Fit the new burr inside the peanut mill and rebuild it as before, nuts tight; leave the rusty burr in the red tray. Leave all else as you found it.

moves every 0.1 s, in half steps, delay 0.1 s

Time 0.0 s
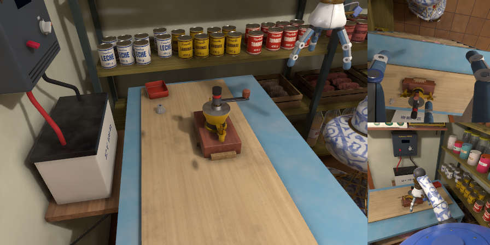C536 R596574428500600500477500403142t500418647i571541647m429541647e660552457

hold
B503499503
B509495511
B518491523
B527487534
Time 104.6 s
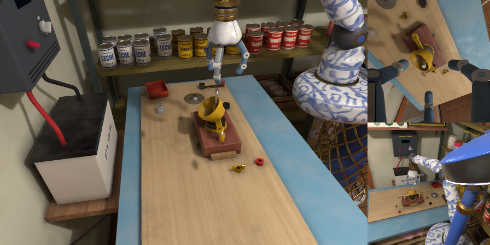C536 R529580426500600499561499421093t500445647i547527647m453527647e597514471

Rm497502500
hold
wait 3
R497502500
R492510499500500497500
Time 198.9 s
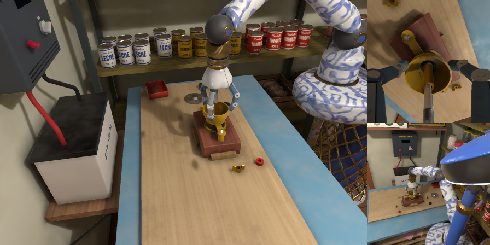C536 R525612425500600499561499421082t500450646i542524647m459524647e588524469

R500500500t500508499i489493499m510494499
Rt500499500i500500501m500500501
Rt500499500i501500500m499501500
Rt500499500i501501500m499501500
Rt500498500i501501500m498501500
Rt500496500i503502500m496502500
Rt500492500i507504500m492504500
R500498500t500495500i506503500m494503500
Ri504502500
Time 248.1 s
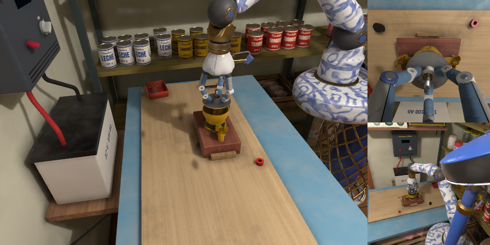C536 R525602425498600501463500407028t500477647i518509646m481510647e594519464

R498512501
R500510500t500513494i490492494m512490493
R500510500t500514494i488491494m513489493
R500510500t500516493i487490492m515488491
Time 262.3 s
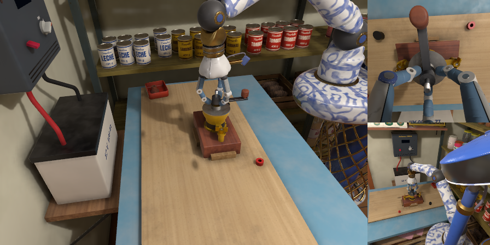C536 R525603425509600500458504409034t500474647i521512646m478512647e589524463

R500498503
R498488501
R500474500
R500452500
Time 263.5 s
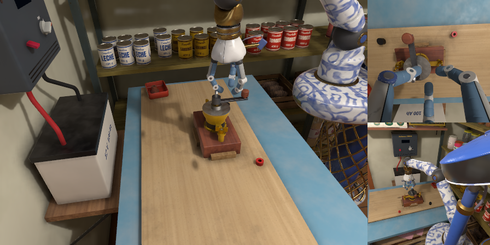C536 R535589415507600500458503409032t500475646i520512646m480512646e596518460

R564564433498498504500
R556574440500498503500
R552584444500498503500
R544590453498498504500
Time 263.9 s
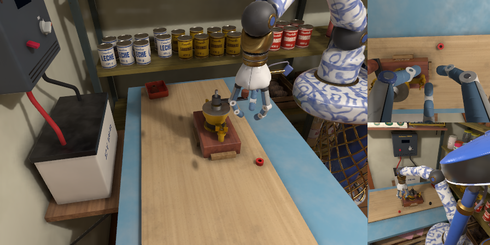C536 R549605399504600501460502408035t500475647i522513646m478513647e601518452

R535590464498498504500
R523584477497498503500
R512570487497498503500
R506550495
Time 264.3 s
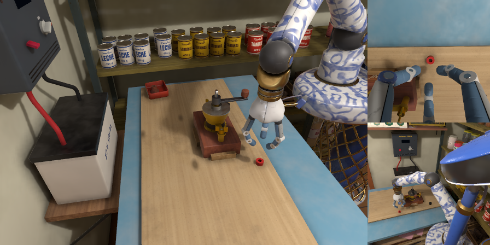C536 R555622392502600500461501408035t500475647i522513646m478513647e600521447

R503530500
R501514502
hold
hold
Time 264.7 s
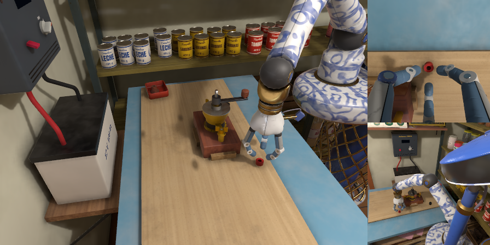C536 R556630392501600499461500408035t500475647i522513646m478513647e599524445

hold
R499510498501498502500
R497524500
R497534500
R498536501t500504500i498499500m502499500
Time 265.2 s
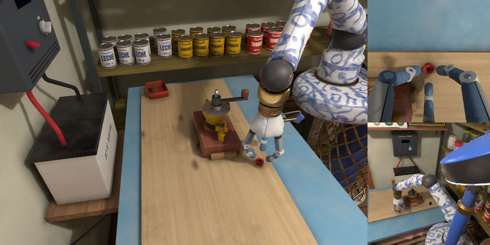C536 R556632392501600500462500407035t500475647i522513646m478513647e598525444

R500530500t500506500i496498500m504497500
R500518500t500506500
R501508502t500506500i496498500m504497500
Rt500506500i496497500m505498500
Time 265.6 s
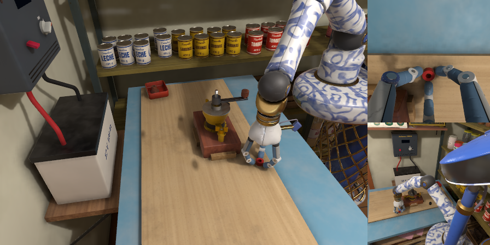C536 R556638391501600500462500407027t500480647i519511646m481511647e596528443

R500500500t500506500i496497500m505498500
Rt500506499i496497500m505498500
Rt500504498i496498498m504497498
Rt500506496i492495495m508495495
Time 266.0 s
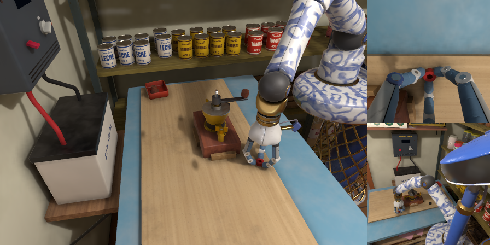C536 R556638392501600500462500408020t500484648i517510647m484510648e596528443

Rt500509495i488493493m511493493
Ri488494494
R500498500
R500492500m509494495
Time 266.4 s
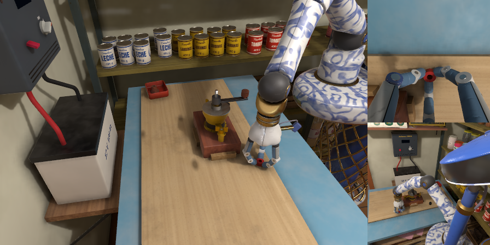C536 R556639392501600500462500408018t500485647i516509646m486508646e596528443

R500482500
R500468500
R498452501
R495432507
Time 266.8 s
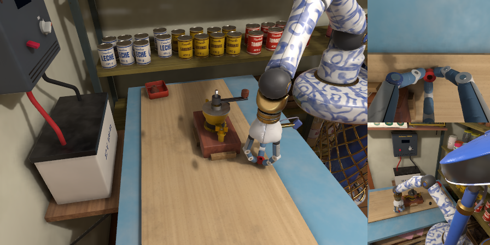C536 R556635392500600500462500408018t500485647i516509646m485508646e597527444

R489418512
R480410520
R473406529
R463406540
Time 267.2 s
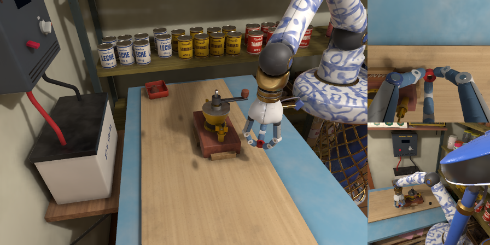C536 R553619394500600499462500407018t500485647i516509646m485508646e601520449

R459410547
R450418552m510495495
R445428559
R439440564
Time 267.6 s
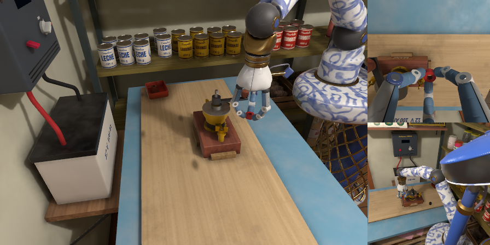C536 R545600403500600499462499407018t500485646i516509646m485508646e602515456

R439450567
R442464564
R448478556
R457492545
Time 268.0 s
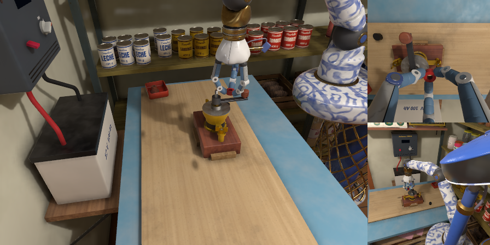C536 R532589417501600499462499407018t500485646i516509646m485508646e599515462

R468504533
R480510520
R489512509
hold
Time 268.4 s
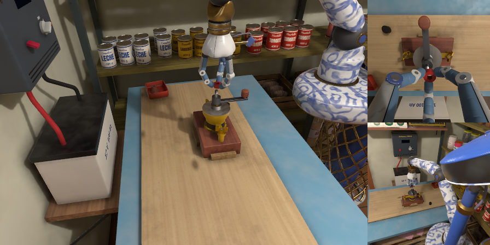C536 R525589425501600499462500407018t500485646i516509646m485508646e595518464

hold
hold
R501500502
R503502503
R501504504
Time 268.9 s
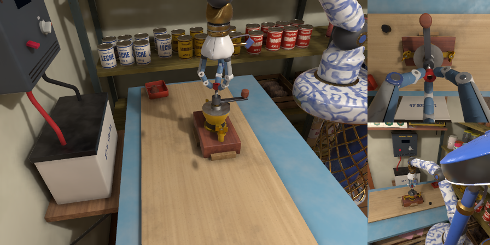C536 R525590425500600499462500407018t500485646i516509646m485508646e595518465

R500506503
R498510501
R500512500
R501512502
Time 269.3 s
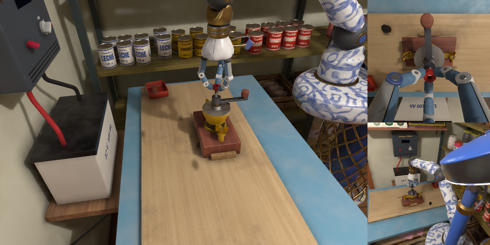C536 R525592426500600499462500407018t500485646i516509646m485508646e595518465

R501510502i489493494m510496495
R500510500
R500512500
R500512500
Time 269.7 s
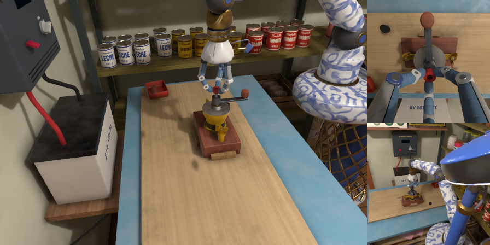C536 R525594426500600499462500407018t500485646i516509646m486509646e594518465

R500510500
R502510499
R502512499
R500512500
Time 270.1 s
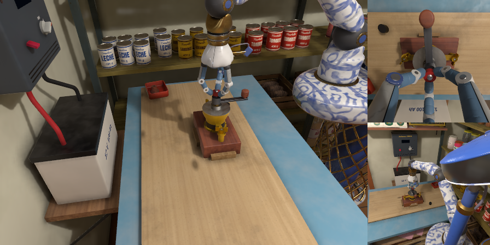C536 R525596426500600499462500407018t500485646i516509646m486509646e594518465

R500508500
R501504502
hold
R500502500
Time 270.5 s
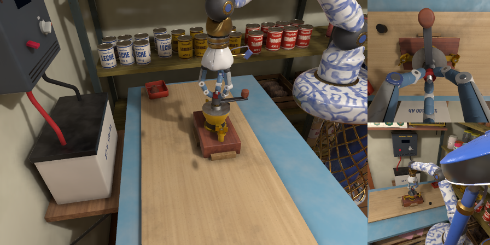C536 R525598426500600499462500407018t500485646i516509646m486509646e594519465

Ri488494494m509494496
Rt500505498i493497497m505497498
R500500500t500501500i499499500m501500500
Rt500499500i501500500m500501500
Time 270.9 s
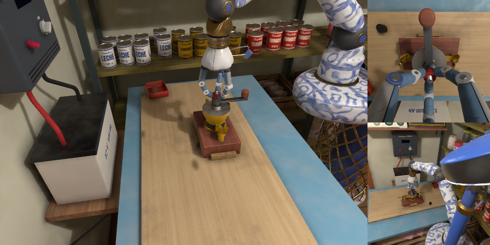C536 R525598426500600499462500407019t500484647i517509646m485509646e594519465

R500500500t500498500i501501500m499501500
Ri501501500m498501500
Rt500497500i502501500m498501500
Rt500492500i506503500m494503500
Ri505503500
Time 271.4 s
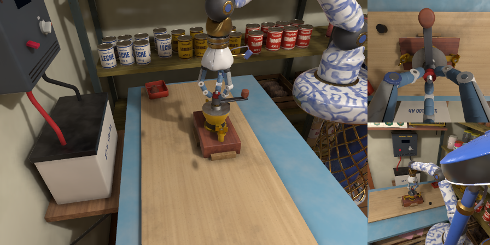C536 R525598426500600499462500407024t500481647i519510647m483510646e594519465

Ri502502500
hold
R500496500t500497500i501501500m497501500
R500486500
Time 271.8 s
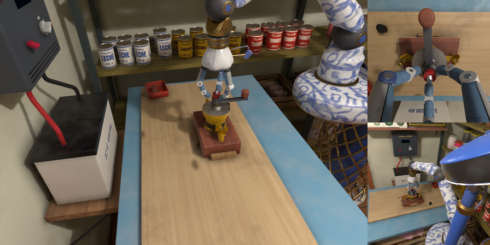C536 R525598426500600499462500407035t500474647i522513647m478513646e594519465

R500472500
R501456502
R504452507
R507462523
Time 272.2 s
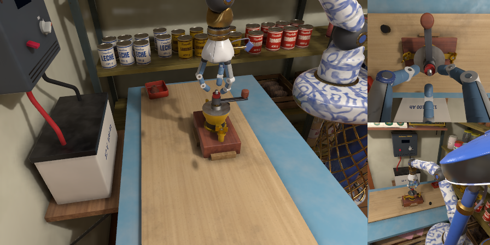C536 R525590426500600499462500407039t500472647i523514647m476514646e596517465

R515480545
R524502570
R530520586
R534536590
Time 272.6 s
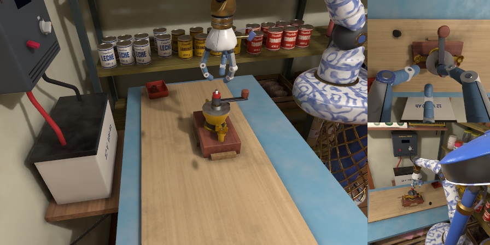C536 R529589437500600499462499407039t500472647i523514647m476514646e600512470

R534548590
R531558584
R527568580
R525576571
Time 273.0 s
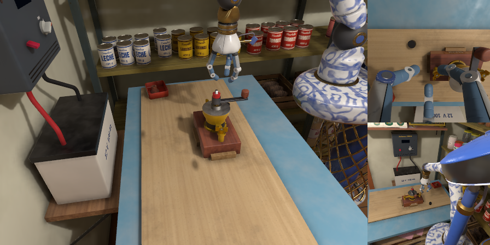C536 R536600455500600499462499407039t500472647i523514647m476514646e607506478

R523580562
R519586552
R515586538
R510576523500500500500
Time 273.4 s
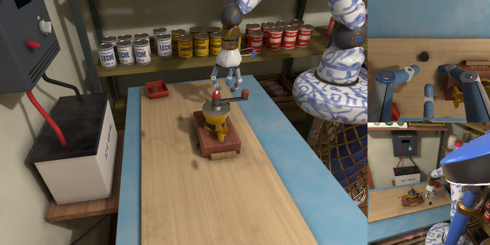C536 R540618467500600499462499407039t500472647i523514647m476514646e605507482

R506558513
R502538506
R501524502
hold
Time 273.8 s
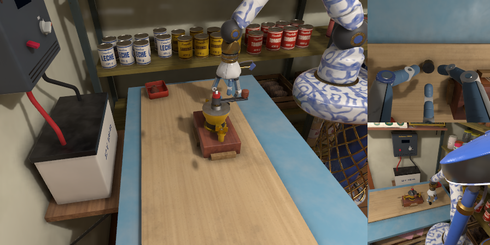C536 R541629470500600499462499408039t500472647i523514647m476514646e599511483

hold
hold
R497510500
R496524501
